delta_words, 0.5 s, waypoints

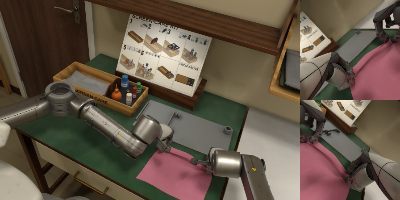R 293 784 526, 1 100 2, 33 -2 94, 1, tips 18 43 132, 26 61 135, 7 60 134, -11 46 62. L 120 784 615, 1 100 1, -59 2 -81, 0, tips 17 -43 133, 25 -60 135, 7 -60 134, -11 -46 62. Base. Camera 800, 6 65 76, 100 -9 0

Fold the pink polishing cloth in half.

R up 4 near 1 tipaway 0 close 1t500510497i498493498m500494498r500501499 L up 4 tipaway 0 close 1t501489496i499506498m499505498r500500499 B500500500
